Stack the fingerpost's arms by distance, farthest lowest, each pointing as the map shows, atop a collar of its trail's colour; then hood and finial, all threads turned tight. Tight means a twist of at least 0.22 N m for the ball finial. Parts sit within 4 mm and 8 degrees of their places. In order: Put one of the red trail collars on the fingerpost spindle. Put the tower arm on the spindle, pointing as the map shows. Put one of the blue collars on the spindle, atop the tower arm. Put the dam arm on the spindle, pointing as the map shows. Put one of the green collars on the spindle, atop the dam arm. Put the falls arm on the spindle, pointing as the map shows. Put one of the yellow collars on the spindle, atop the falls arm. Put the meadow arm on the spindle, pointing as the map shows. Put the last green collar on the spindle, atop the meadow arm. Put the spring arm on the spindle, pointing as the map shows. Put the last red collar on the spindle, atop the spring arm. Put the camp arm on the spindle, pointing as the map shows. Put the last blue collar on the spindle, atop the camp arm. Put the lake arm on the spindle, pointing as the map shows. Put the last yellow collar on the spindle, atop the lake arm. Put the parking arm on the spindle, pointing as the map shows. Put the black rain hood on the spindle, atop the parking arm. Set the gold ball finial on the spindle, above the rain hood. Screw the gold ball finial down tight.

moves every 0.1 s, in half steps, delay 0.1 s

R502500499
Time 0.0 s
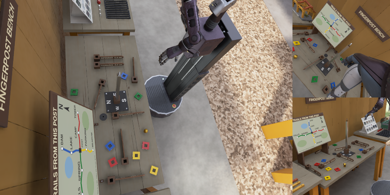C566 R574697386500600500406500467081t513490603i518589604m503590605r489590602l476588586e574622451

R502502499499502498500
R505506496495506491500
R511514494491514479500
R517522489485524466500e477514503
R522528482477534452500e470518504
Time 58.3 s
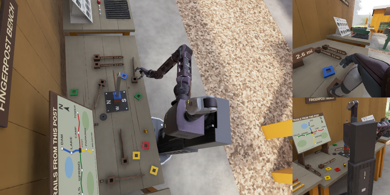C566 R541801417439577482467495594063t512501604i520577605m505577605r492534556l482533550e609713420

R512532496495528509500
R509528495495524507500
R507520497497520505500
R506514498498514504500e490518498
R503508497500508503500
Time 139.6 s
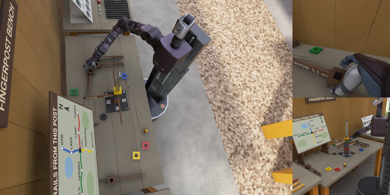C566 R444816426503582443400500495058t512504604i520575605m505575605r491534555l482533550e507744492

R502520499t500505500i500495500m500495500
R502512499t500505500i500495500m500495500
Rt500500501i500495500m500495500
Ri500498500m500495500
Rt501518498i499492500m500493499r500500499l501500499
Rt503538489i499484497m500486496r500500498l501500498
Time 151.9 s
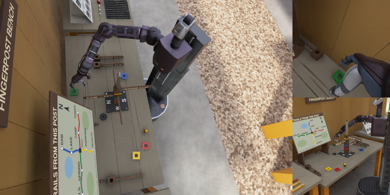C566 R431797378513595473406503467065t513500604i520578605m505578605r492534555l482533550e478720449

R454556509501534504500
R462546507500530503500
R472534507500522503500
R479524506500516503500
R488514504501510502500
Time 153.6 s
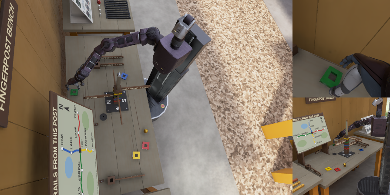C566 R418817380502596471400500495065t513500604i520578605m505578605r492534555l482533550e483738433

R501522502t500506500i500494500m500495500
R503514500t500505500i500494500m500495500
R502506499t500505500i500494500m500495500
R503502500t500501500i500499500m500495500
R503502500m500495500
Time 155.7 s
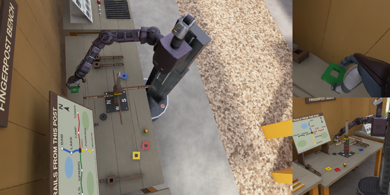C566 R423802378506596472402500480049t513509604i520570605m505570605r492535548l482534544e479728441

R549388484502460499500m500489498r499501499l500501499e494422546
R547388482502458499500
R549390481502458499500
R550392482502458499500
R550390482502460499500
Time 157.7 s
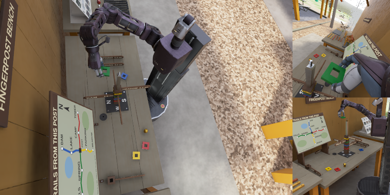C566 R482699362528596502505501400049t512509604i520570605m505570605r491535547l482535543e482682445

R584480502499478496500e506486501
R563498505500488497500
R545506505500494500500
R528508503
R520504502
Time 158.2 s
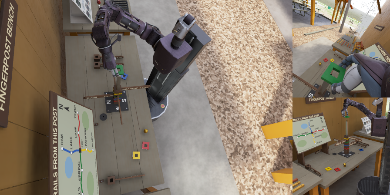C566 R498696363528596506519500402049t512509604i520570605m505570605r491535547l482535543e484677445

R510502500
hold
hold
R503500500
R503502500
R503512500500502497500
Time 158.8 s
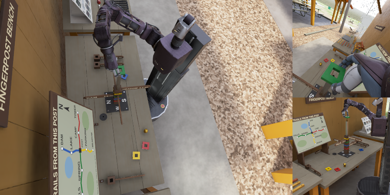C566 R500697364528596505519500402049t512509604i520570605m505570605r491535547l482535543e484678446

R502524499502504496500
R502536499502504499500
R502540499
R503534500
R504522499
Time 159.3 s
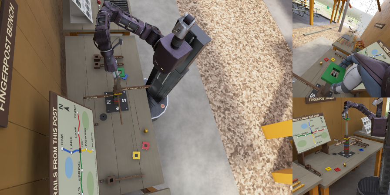C566 R500704364530595506517501401049t512509604i520570605m505570605r491535547l482535543e482681447

R504516499
R503514500
R503518500
R503524500e499506506
R503540500e498510507
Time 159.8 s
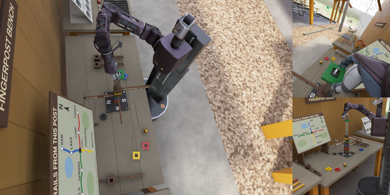C566 R500709364530595505517500401049t512509604i520570605m505570605r491535547l482535543e481683448

R503554500
R503574500
R503588500
R503598500
R503600500e491540502
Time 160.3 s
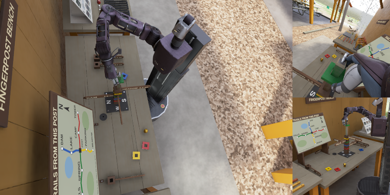C566 R500725364530595505517500401049t512509604i520570606m505570605r491535547l482535543e480690450

R503594500e494530502
R503584500
R503566500
R503554500
R503540500
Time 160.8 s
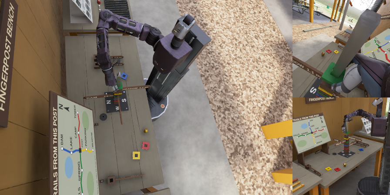C566 R500748364530595506517500401049t512509604i520570606m505570605r491535547l482535543e478699450

R503528500t502518498i500490499m499491499r500501500
R503516500t501506500i500497500m500497500r500501500
R503510500t500499500i500501500m500501500r500499500
Rt500497500i500503500m500503500r500499500
Rt500495500i500505500m500505500
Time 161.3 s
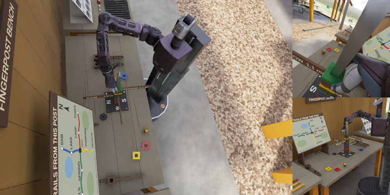C566 R500755364530595505517500401051t512508605i520571606m505571605r491536547l482535543e477702449

Rt500490500i500509500m500509500r500499503l500499501
Rt500493500i500506500m500506500l500498505
Rt500496500i500503500m500503500r500499506l500499504
hold
Rt500501500m500499500l501500501
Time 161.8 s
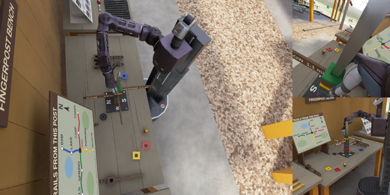C566 R500755364530595506517500401068t512499605i520579606m505580606r492534551l482533546e477702449

R500498497r500500502l501500501
Rr500500502l500500501
Rl500500501
Rl500500501
Rl500500501
hold
R499496498l500500501
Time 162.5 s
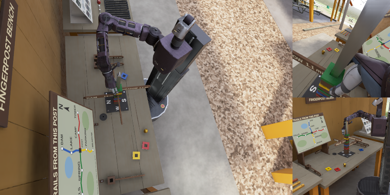C566 R500755363530595505517500401066t512500605i520579606m505579606r492534555l482533549e477702449

R492488496
R482480497
R471472496
R466478499499504498500
R464494506498508494500
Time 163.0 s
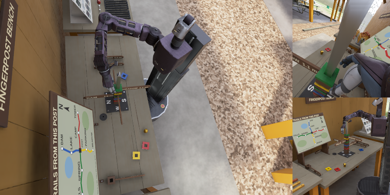C566 R495750363530595505517500401066t512500605i520579606m505579606r492534555l482533550e477701449

R460516517494512487500
R453534528492516481500
R449548536490522478500t501502500m500499500e507544546
R446558541485524476500t501510501i500496501m500495500r500500499l501500499e509548546
R444564545485526476500t500503500i500499500m500498500r500501500l501500500
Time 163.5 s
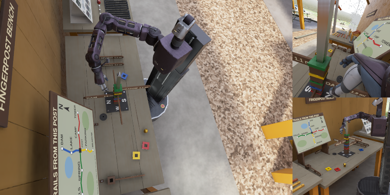C566 R483757369544590494502492400065t512501605i520579606m505578606r492534555l482533550e478709456

R444570548483526475500t500511500i500494500m500494499r500500498l501500499
R447570548483526475500t500496499i500500499m500502500r500500501l500500501
R448572553481526477500e522570534
R449572557481526480500e528578531
R453574566482528481500t500496500e535578533
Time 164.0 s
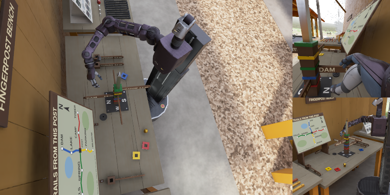C566 R469775380558575469477479405060t513504605i520576605m505577605r492534556l482533550e482724466

R460576574486532483500e535566533
R469574582489534486500e541556541
R479568589494536489500e546546550
R486560597498538491500e552536558
R489550597503540495500e552520561
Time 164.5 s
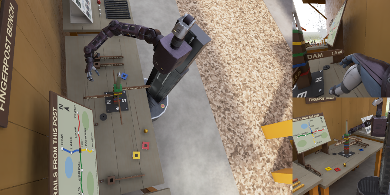C566 R459792400554564445447475419063t513501605i520577605m505577606r492534556l482533550e492740476

R489542597509540498500e549506561
R489532594511538501500e545496559
R488524590514536501500e544492554
R491518590517536502500e543486553
R495516589518534500500e542480548
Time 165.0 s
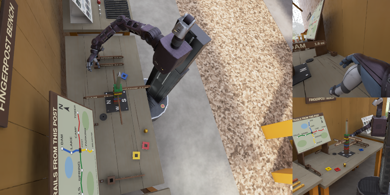C566 R454802425534568435423481440063t513501605i520577605m505577606r492534556l482533550e504741492

R499516588520534499500e545480546
R502516588522532498500e544482542
R502514591522532495500e543482537
R502512588522532495500e535478531
R502512581521530494500e530480524
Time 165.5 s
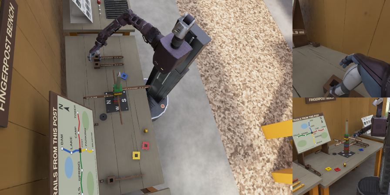C566 R453806448517579441408491462063t513501605i520577605m505577606r492534556l482533550e515736503

R503512567518524493500e522484518
R502510553515520496500e516488513
R502506540510514497500e509494508
R501504527506510498500e507496505
R500502516504506499500e504500502
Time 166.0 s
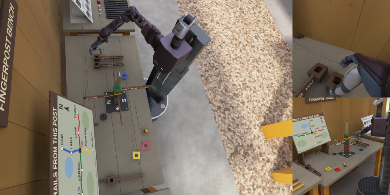C566 R453808464510586449402499479063t513501605i520577605m505577606r492534556l482533550e521731508

R501500507e504498502
Re500502500
R502500499502500499500
hold
hold
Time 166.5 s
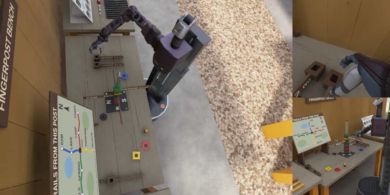C566 R453809465509587451402500481063t513501605i520577605m505577606r492534556l482533550e521731508

R502510499
R500524497e505536491
R499534498e510548487
R500540497t500504500i500494500m500495500
R500536497
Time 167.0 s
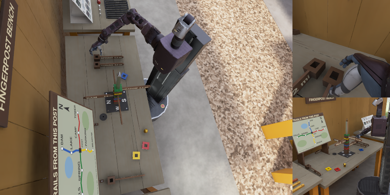C566 R453814466509586451402500481063t513501605i520577605m505577606r492534556l482533550e522736507

R500528497t500504500
R500518497t500504500i500495500m500495500
R502510499t500504500i500495500m500495500
R502504499t500504500i500495500m500495500
Rt500504500i499500500m500495500
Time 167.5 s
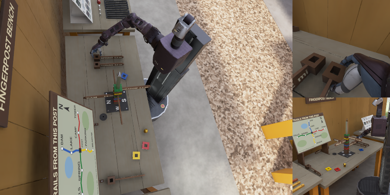C566 R453820465509587451402500481049t513507605i520569605m505569606r492534556l482533550e523743504

Rt500499500i500501500m500495500
Rt500508500i500496500m500496499
Rt501527495i499486498m500488496r500500498l500500498
Rt504544486i498477495m500480493
Rt504548482i498476494m500478492r500500497l501500498
Rt505548480i498474493m499475491l501500498
Rr500500498
Rr500500498l500500498
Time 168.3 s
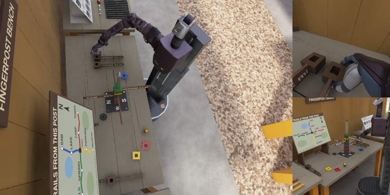C566 R453820465509587451402500481043t513510605i520566605m506566605r492534553l482533548e523743504

Rr500500498l500500498
hold
R499498498r500500498l500500498
hold
hold
R500500497r500501498l500501499
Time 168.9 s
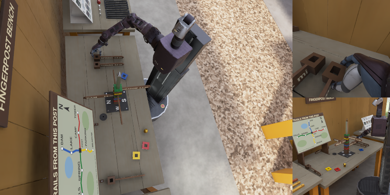C566 R452820465509587451402500481043t513511605i520567605m504566605r492534550l482533544e523743504

hold
R502494499
R502484499
R499472496
R497464493r500501499l500501499
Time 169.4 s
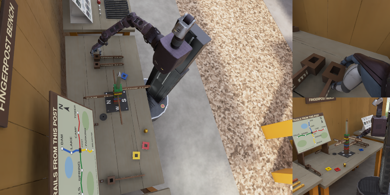C566 R452818465509587451402500481043t513511605i520567605m504566605r492534548l482534544e523742504

R489456486497498500500
R475450476492494499500
R460444463487490497500
R448436452486486499500e455486480
R440430445485486497500
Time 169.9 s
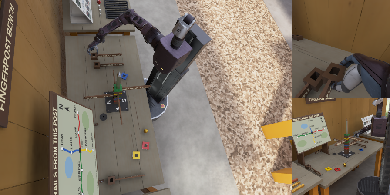C566 R446806459513583446403500476043t513511605i520566605m504566605r492535547l482535543e519736505

R438426442482486497500
R442424441483486495500
R446420440488488494500
R454416440492492493500
R461412439495496494500
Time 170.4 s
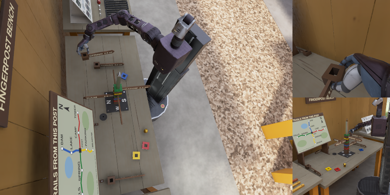C566 R432788444523575438406500465043t512511605i520566605m504566605r492535547l482535543e505733497

R466408440498496494500
R472404440501498494500
R476402439503500495500
R479402440505502493500
R483402441507502492500
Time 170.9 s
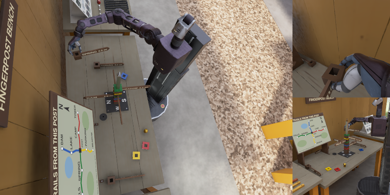C566 R424764429529574439407506463043t512511605i520566605m504566605r492535547l482535543e496727490

R486400442507504492500
R489402442507504492500
R490404446508504494500
R493416454508504494500e467476450
R497430461506504495500e474472459
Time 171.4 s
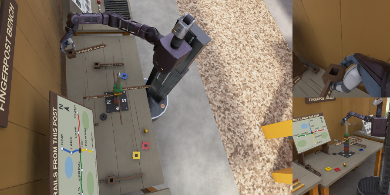C566 R421741415532576444407515467043t512511605i520566605m504566605r492535547l482535543e487724478

R500448472505502496500e482470471
R501464479e488480479
R500478490e495486491
R502490496500500500500e495494494
hold
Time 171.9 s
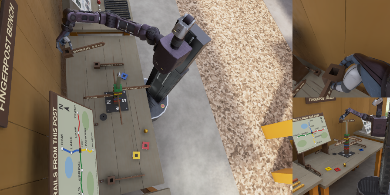C566 R420732410534577446407518469043t512511605i520566605m504566605r492535547l482535543e483718471

hold
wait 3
R506496501
hold
R506498501
hold
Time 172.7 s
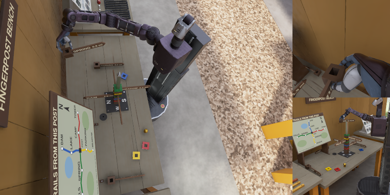C566 R420731410533577446407518469043t512511605i520566605m504566605r492535547l482535543e483718471

hold
Ri497473492m501475491r499501500
hold
B500504496
B499511491
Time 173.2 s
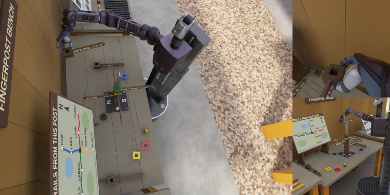C566 R420732410533577446407518469043t512511605i520566605m506567605r491536547l482535543e483718471

B498519484
B498527477
B498534470
B497541464
B497547459
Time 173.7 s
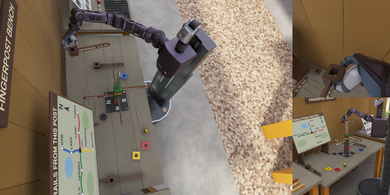C566 R429731414529577443405518476043t512511605i520566605m506567605r491536547l482535543e494718471

B497554454
B497559449
B496563445
B496566442
B497569440
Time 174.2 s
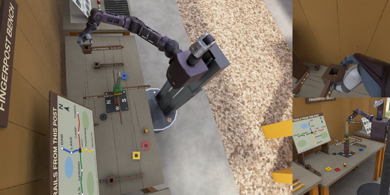C566 R448731421519577439402518492043t512511605i520566605m506567605r491536547l482535543e524718466

B497573436
B497574435
B497574436
B497573436
B497572437
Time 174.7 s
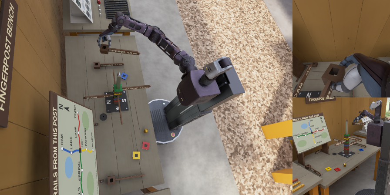C566 R479731426504577436403518517043t512511605i520566605m506567605r491536547l482535543e560718452

B496569440
B496567442
B497563445
B497558449
B497553454
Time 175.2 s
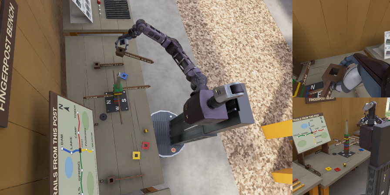C566 R506731423490577437409518537043t512511605i520566605m506567605r491536547l482535543e591718431

B497547459
B497540465
Rt507547480m499475492 B497533471
B498526477
B499518484
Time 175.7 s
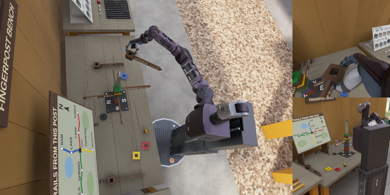C566 R522731419481577439415518549043t513511605i520566605m506567605r491536547l482535543e608718414

B499511491
hold
hold
hold
hold
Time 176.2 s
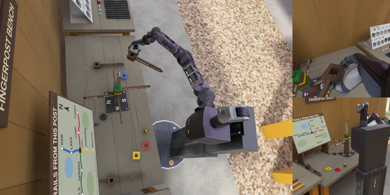C566 R524732418480577439416518551043t514510605i520566605m506566606r491536547l482535543e612718410

hold
hold
hold
hold
R497488493500502500500
R491476486500506497500
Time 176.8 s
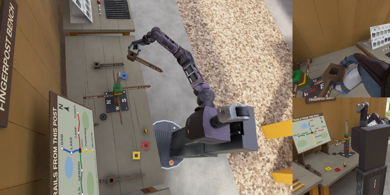C566 R524731418480577439416518551043t514510605i520566605m506566606r491536547l482535543e612718410

R481458474501510494500e485470497
R474442465501514494500e479456496
R467424452501522494500
R463414442502526493500
R463408432502530493500e466432481
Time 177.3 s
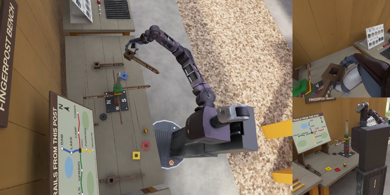C566 R517718410476578443424522562043t514510605i520566605m506566606r491536547l482535543e607711408

R466412427505532496500e478412482
R475416422507536499500e485408479
R483426416510536500500e484410471
R492440414511538501500e491408466
R498450414515538503500t504547479e497400458
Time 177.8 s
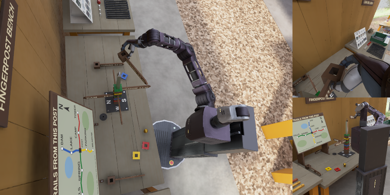C566 R510698391463583457447519583043t514510605i520566605m506566606r491536547l482535543e599690402

R500462415515536503500e496400447
R502470416515534503500e490400434
R498482422514530501500e485412427
R495492434513526500500e482430427
R491506448507518499500e481452438
